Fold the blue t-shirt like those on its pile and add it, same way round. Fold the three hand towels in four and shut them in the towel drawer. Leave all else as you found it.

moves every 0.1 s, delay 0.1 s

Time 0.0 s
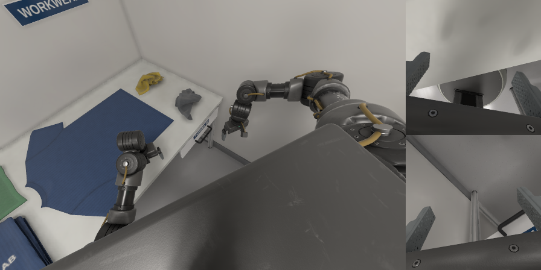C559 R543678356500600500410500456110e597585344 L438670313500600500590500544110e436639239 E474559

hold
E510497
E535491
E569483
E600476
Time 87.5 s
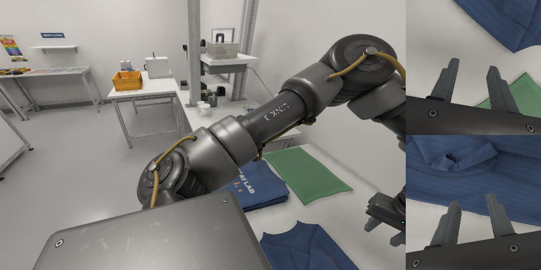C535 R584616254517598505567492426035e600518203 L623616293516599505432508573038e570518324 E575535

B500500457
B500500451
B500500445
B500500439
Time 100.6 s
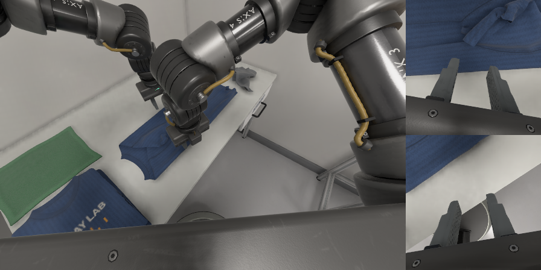C555 R490608317498598517584492554035e542511325 L458608363498599517416508447038e418510315 E495555

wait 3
B500500499
B503500492
B508500479
B513500463
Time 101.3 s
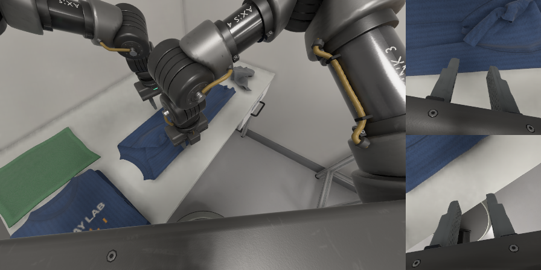C555 R490608317498598517584492554035e543511326 L458608363498599517416508446038e419511317 E495555

L503501503 B518499449
R503501502 B522499436
L503500501 B526498428
B527498425
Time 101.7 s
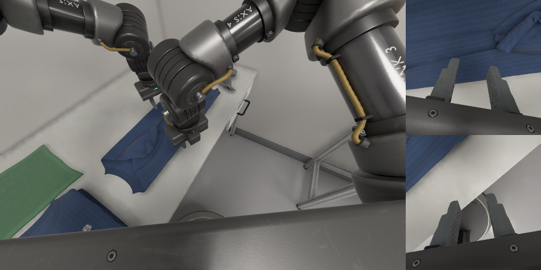C555 R490608317498598517584492554035e542511325 L459608363498599517416508446038e418511315 E495555

B527498425
B526498428
B524498433
B521499443
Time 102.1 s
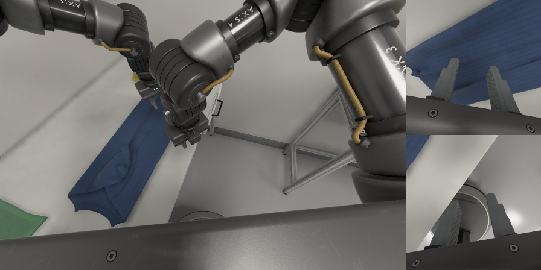C555 R491609317498599517584492554035e544511325 L459608363498599517416508446038e420511318 E495555

R500499499 B516499457
B511499471
R498499498 L498499498 B505500486
R498499498 L497499497 B501500501
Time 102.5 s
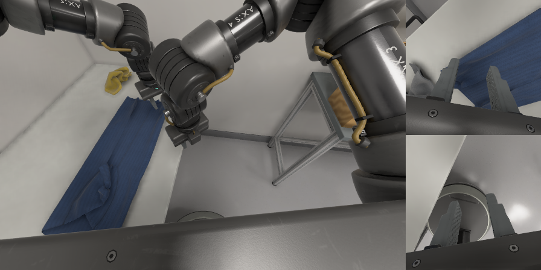C555 R490608317498599517584492554035e542511324 L458609362498599517416507446038e418511315 E495555

B499500513
B500500524
R499500500 B500500534
L499500501 B500500543
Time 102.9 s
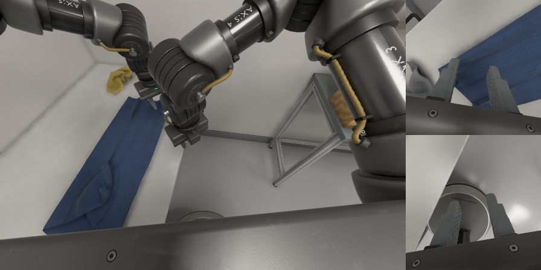C555 R490608317498598517584492554035e540511326 L458608362498599517416508446038e416510314 E495555

R499500500 B500500551
B500500559
R499500499 L499500499 B500500567
L499500499 B500500574
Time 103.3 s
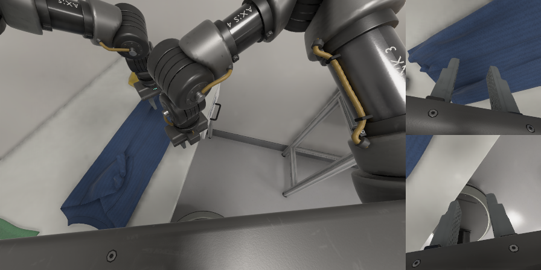C555 R490608317498598517584492554035e541511325 L458608362498599517416508446038e417510315 E495555

R499500500 B500500579
B500500582
B500500585
B500500586
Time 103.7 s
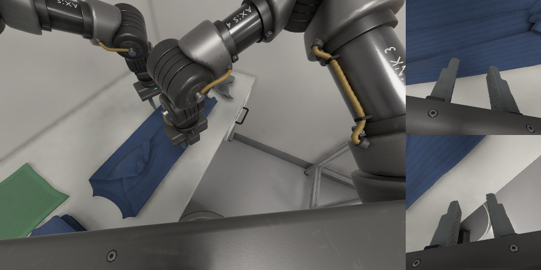C555 R490608317498599517584492554035e541511325 L458608362498599517416508446038e417510314 E495555

B500500587
B500500585
B500500582
B500500578
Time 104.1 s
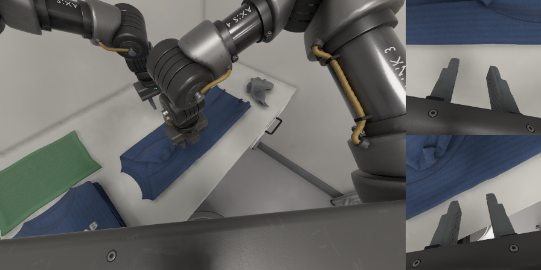C555 R490608317498599517584492554035e541511325 L458608362498599517416508446038e417510315 E495555

B500500574
B500500567
B500500560
B500500552
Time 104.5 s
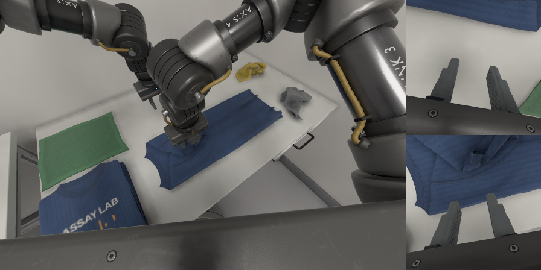C555 R490608317498599517584492554035e541511325 L458608362498599517416508446038e417510315 E495555

B500500543
B500500533
R502500500 L502500500 B500500523
B500500513
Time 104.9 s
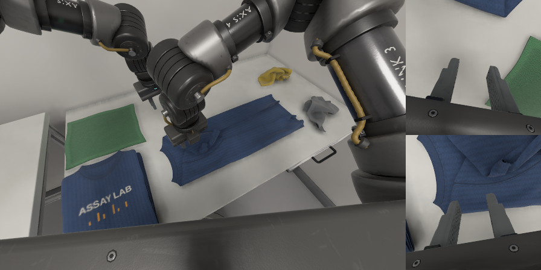C555 R490608317498598517584492554035e541511325 L458608362498599517416508446038e417510315 E495555

L503500501
hold
hold
hold
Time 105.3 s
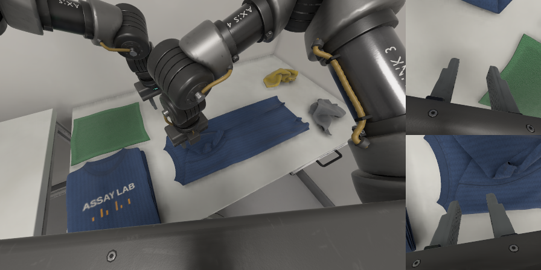C555 R490608317498598517584492554035e541511325 L458608362498599517416508446038e418511315 E495555

hold
R497511491498501500500 L503511494498501500500
R495522483497503500500 L506522489497502500500
R494530477496504500500 L508530485496504500500
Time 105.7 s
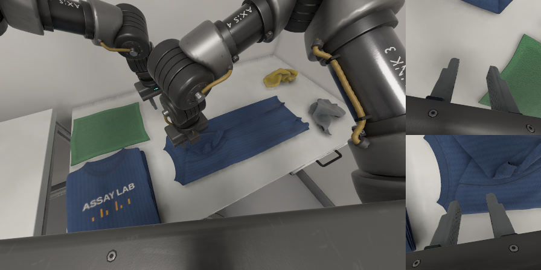C555 R490609316498599517584493554035e541512325 L458609362498599516416507446038e418511315 E495555

R494529478496504500500 L507530486496504500500
R494528479495503500500 L506528486495504500500
R494526481495503500500 L506526487496503500500e498524508
R495525483495503500500 L506524488496503499500e498525508
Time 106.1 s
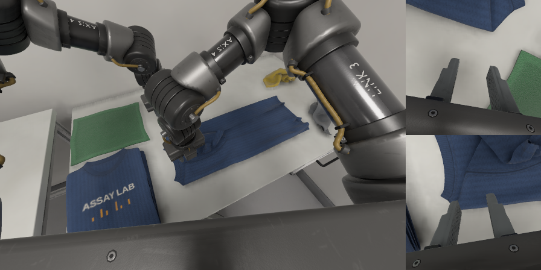C555 R488620308499599511586495550035e534521327 L461620357499599511413504450038e419518318 E495555

R495523484496504500500 L505524489496503499500
R496522486496504500500 L504522491495503500500
R496521487496504500500 L503521491495504500500
R497519490495503500500 L503519493496504500500
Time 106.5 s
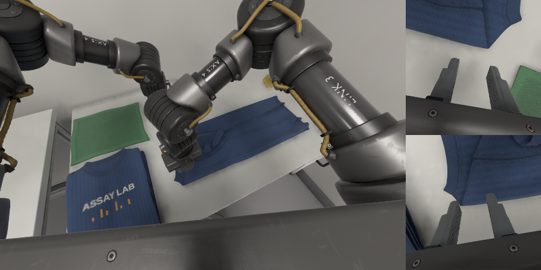C555 R486630302500600505589498546035e530532328 L463630352500600504411502454038e420528321 E495555

R498518492496503500500 L502518495496503500500
R499516495497502500500 L502517497497502500500
R499515496 L502515497
R499513497 L501514498
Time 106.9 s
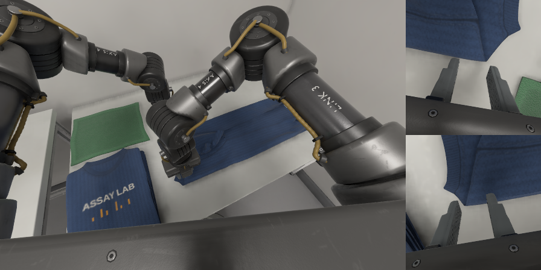C555 R485637299500600500590500543035e529538328 L464637350500600500410500457038e422533323 E495555

R499513498 L501512498
R500512499 L500511499
R500510499 L501510499
R500506499 L500506500
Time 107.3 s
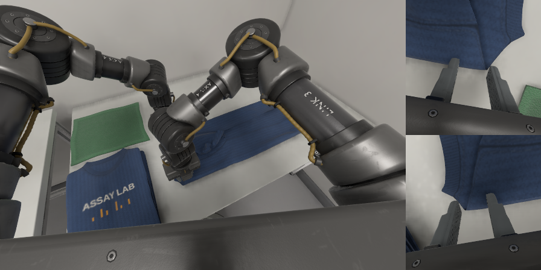C555 R485641298500600500590500543035e528541328 L464641350500600500409500457038e422535323 E495555

hold
L500500500
hold
hold
R501502500 L501502499
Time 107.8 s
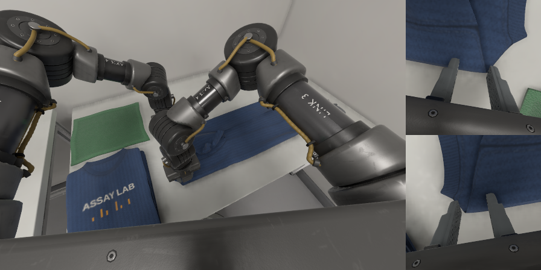C555 R484643298500600500590500543035e527543328 L464643350500600500410500457038e422537324 E495555

R501504500 L501504499
R501506499 L501506498
R501506499e498503499 L501507499
R501507499e498503499 L501507499
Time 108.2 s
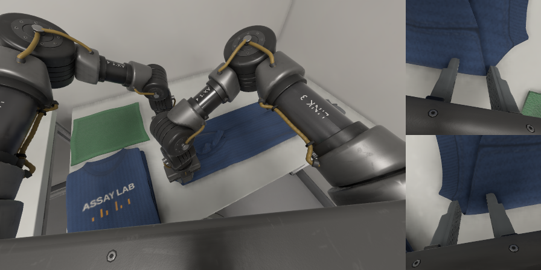C555 R485645298500600500590500543035e527544328 L465645349500600500410500457038e422538324 E495555

R501507499 L501506499500500500497
R501506500 L501506499500500500496
R501506500 L501506498
R501504500 L501504499500500500503
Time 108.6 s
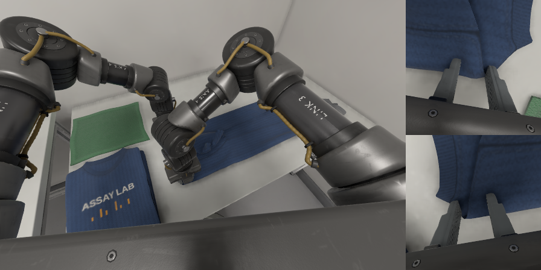C555 R485646298500600500590500543035e527544328 L465646349500600500410500457034e423539324 E495555

L500502499
L500502499500500500500
hold
hold
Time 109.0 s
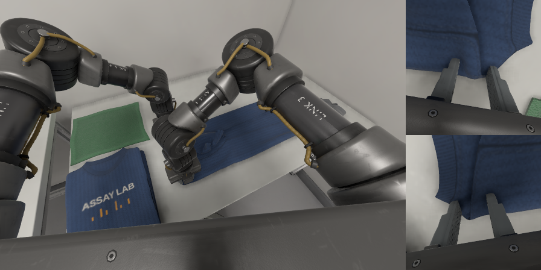C555 R485647298500600500590500543035e527545329 L465647349500600500410500457037e423540324 E495555

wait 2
R500502500501500497500 L500503499501500497500e493499499
R500503500503500494495e486506494 L500503499502500494495
R500503500 L499503500502500495500
hold
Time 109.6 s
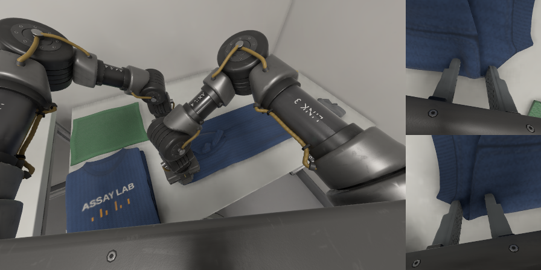C555 R485647298505600503590494543030e523546327 L465647349505600503410506457032e419539324 E495555

hold
R500502500499500500496 L500503500500500500495
R500502500
R500502500500500500495 L499503500500500500495
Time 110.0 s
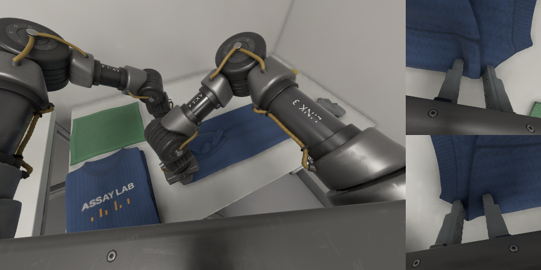C555 R485647298505600503590494543026e523546327 L465647349506600503410507458028e418539324 E495555

R501502500500500500500 L500502500
R502502501500500500495 L501502500499500500494
R502502501 L502502501
R502502501499500500494 L502502501499500500495
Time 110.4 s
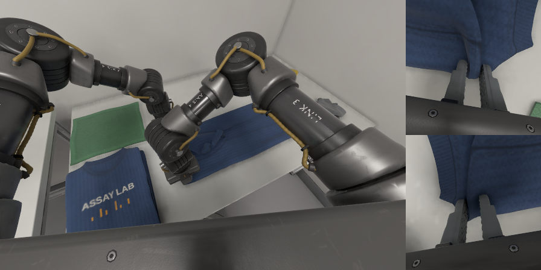C555 R486647298506600503590494543017e523546327 L466647349506600503410507458018e418539324 E495555

R503502501 L502502501
R503502501500500500497 L502502501500500501495
R503502501 L503502501
R502502501500500500497 L502502501500500500497
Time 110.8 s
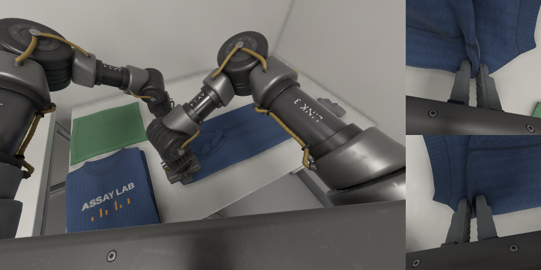C555 R487647298506600503590494543010e524546327 L466646350506600503410506458010e419539324 E495555

R502502501 L502503501
R502502501
hold
hold
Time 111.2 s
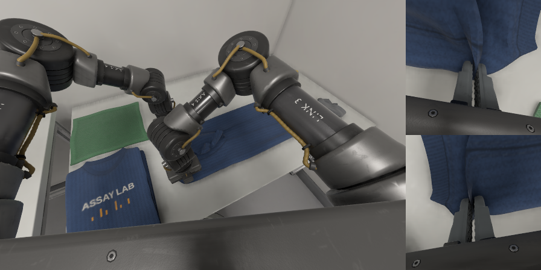C555 R487646299506600503590494542005e525546328 L467646350506600503410507458005e420540324 E495555

hold
L501502500
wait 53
R501498500 L500498500
R502494500 L500494501
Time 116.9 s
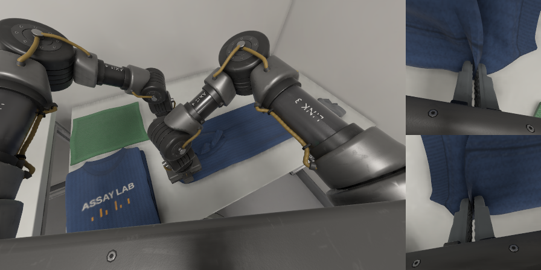C555 R487646299506600503590494542005e525546328 L467646350506600503410506458005e420539324 E495555

R502489499501500501500 L500489501500500501500
R501485498502500501495 L499485502501500501500
R500481498502500501500 L499481501502500501500
R500479499502500501500 L498479501503499501500
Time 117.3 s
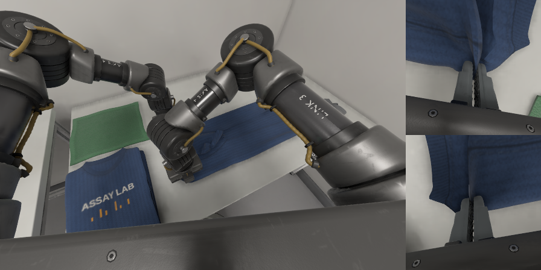C555 R488642298505600504590494542004e525543327 L467642350505600504410506458005e420537323 E495555

R500477499502500501500 L498476501503500501500
R501475499503500501500 L498474502503500501500
R501472498 L498472501502500501500
R501469498502500501500 L498469501502500502500e500473494
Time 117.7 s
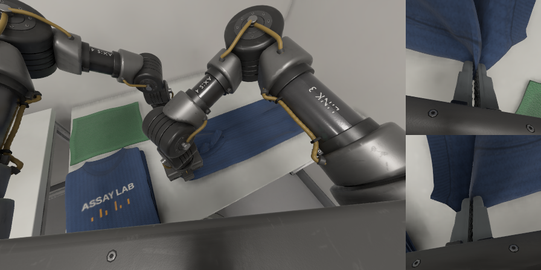C555 R488632298503600508590494542002e526534326 L466632351504600508410507458005e418529321 E495555

R501467498502500501500 L498467501502500502500
R502467498502500501500 L498467501
R501478498 L499478500501500501500
R501490499501500500500 L499489500
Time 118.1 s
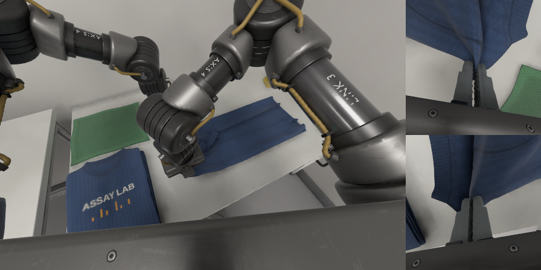C555 R488622297502599510591494542002e527526325 L465622351502600510410506458005e418522319 E495555

L501498500
R500500501 L501500501
hold
L500500500
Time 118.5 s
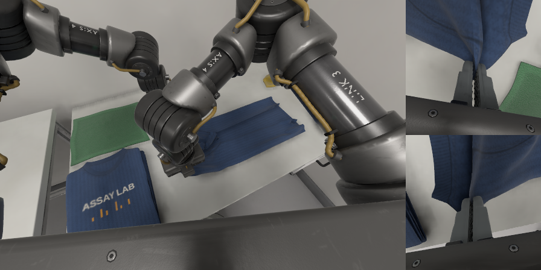C555 R489621297502599510591494542002e528524325 L466621351502599510410506458005e418520319 E495555

hold
hold
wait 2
R500490499 L498490500501500499500
R500479498501500500500e502478493 L496480500502500499500
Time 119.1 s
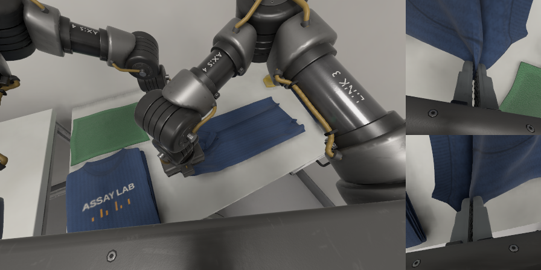C555 R488621297502599510591494542002e528524325 L466621351502599510410506458005e418520319 E495555

R499471497e502465487 L495472501503500499500
R499470496502500499500e500460483 L496472500503500500500
R499471497e502465484 L496472500503500500500
R499472498501500499500 L497473501503500500500
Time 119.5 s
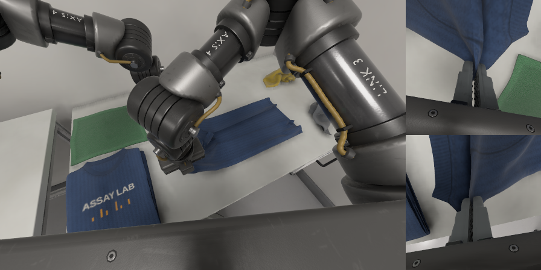C555 R488612296502599512591493542002e529514321 L464612352503599513410508458005e415514316 E495555

R500473499501500500500 L497474501
R500472499 L497474501502500500500
R500472498502500499500 L497474501503500500500
R500473498 L498474501503500499500
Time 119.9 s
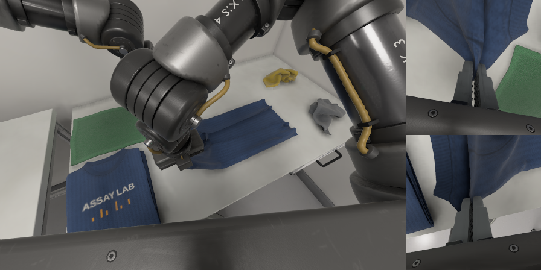C555 R488600296502599514591492542002e532502316 L463601352503599517410510458005e412506311 E495555

R500473498502500499500 L499474501503500499500
R500474499 L499475500e498483489
R500474500501500500500 L500475501502500500500e500482488
R501474499501500500500 L500474501502500500500
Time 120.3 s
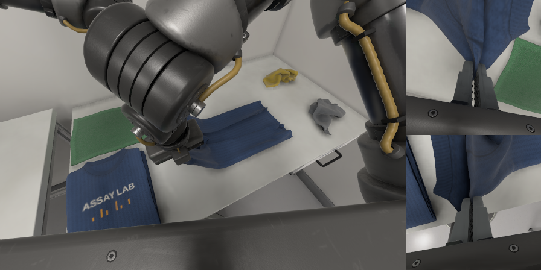C555 R488591295503599516590490541002e534496313 L463593352504598520410512459005e411502308 E495555

R501474499e509475482 L500474500502500500500
R500474499501500500500e509471478 L499474500502500500500
R499475499501500499500e509474479 L499476500502500500500
R500475499501499499500 L500476501503500499500
